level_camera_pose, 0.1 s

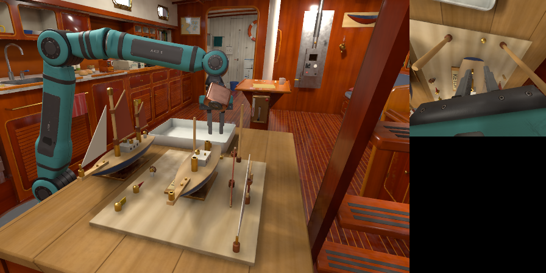R 42 269 790, 2 98 -20, 99 0 11, 27. Base. Camera 1224, 1 35 94, 100 -2 0
R511567447502598480599500511027 B500500500

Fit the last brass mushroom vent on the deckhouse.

R516579458505597477598500519027
